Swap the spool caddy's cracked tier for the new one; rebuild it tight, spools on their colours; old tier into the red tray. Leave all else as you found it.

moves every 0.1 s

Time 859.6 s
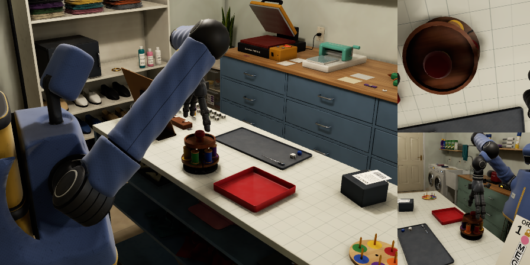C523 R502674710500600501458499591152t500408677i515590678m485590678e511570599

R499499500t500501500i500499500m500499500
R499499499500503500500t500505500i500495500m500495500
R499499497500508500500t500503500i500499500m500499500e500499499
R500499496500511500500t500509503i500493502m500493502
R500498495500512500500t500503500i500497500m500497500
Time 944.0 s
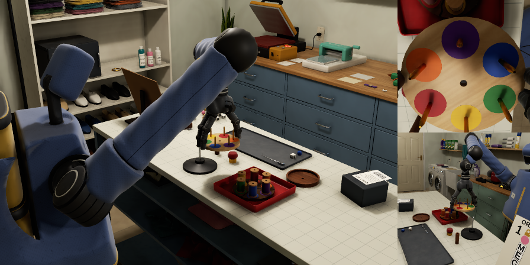C523 R521681679499600499416499446145t500415677i515583679m485582680e526570572

R458492548501490500500e479498545
R464494542501492500500e481500540
R471497533501494500500e485502532
R482504521501496500500e493505521
R491511510
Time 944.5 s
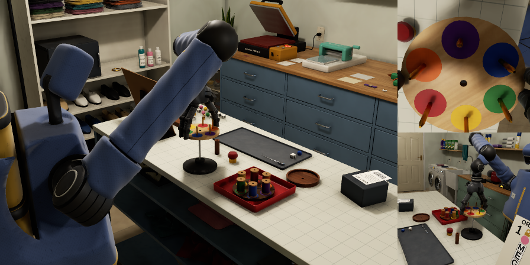C523 R504679699500600499424499435145t500415677i515583679m485582680e516570591

R497509503
R498503500
hold
hold
hold
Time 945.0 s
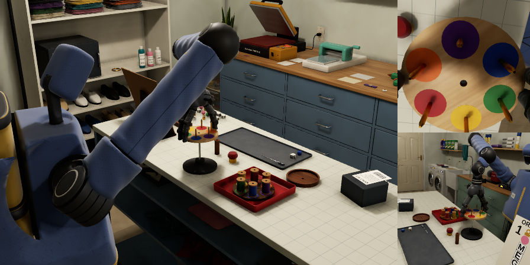C523 R503682700499600500424500434145t500415677i515583679m485582680e517571592

hold
R500499500
hold
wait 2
R498502498499500500500
R498506496
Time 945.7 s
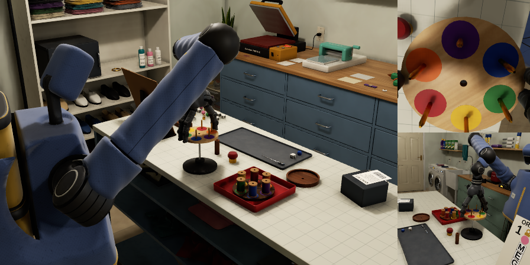C523 R503683699499600499424499435145t500415677i515583679m485582680e517571592

R498508498
R499507500
R499506500t500519504i500481504
R499505500
R499505500
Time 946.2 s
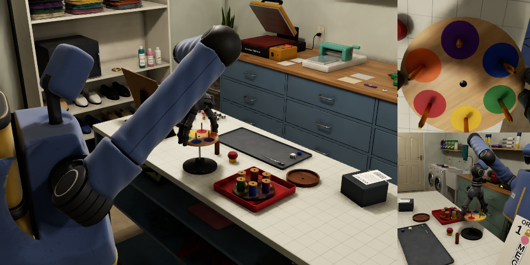C523 R503686698499600499424499435145t500415677i515583679m485582680e519573592

R499505500499500500500
hold
hold
R499500502
R499497502
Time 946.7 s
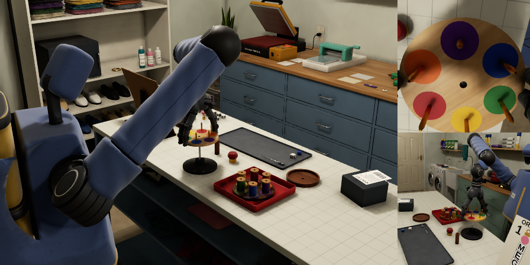C523 R503686699499600499424499435145t500415677i515583679m485582680e518573593

R498500502
R498503501
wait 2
R498499500
hold
R498501500
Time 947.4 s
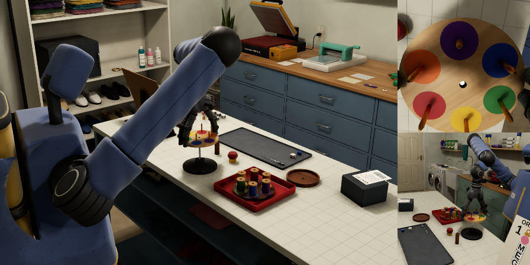C523 R503687699499600499424499435145t500414677i515582679m485582680e519574593

R498510500
R498521500
R498529501
R498533501e509518509
R498530500500499500500e508516508
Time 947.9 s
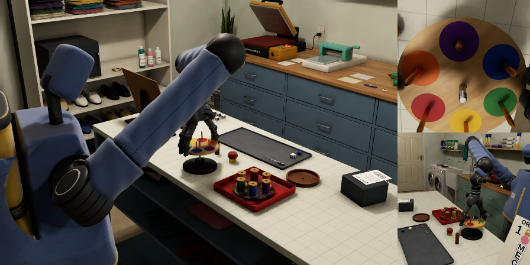C523 R503699699499600498424498435145t500414677i515582679m485581680e522580596

R498526500e508515507
R498521500
R498515501t500516504i500487503m500490502
R498507500t500505502i500496501m500497501
Rt500499500i500501500m500501500
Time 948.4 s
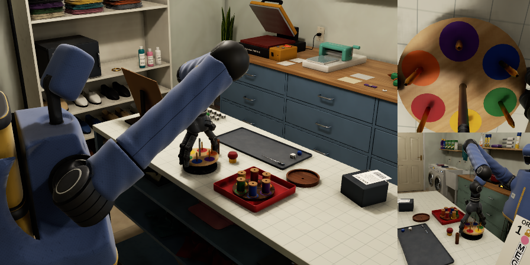C523 R503709699499600498425498434146t500413677i515582679m485582679e525585598

Rt500498500i500502500m500502500
Rt500498500i500503500m500503500
Rt500497500i500503500m500503500
Rt500497500
Ri500503500m500503500
